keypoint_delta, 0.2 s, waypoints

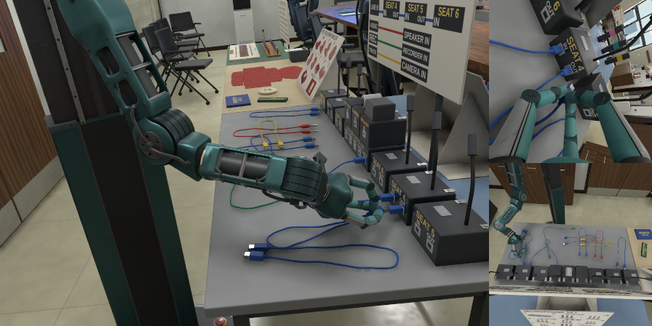R 226 443 671, 85 47 24, 46 -43 -77, 5, tips 0 -15 153, -1 -1 143, -13 8 152. Base. Camera 508, -4 43 90, 99 10 0

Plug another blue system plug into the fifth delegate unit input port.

R513514488510498468501502473t500518490i496498497m522486485 B500500500
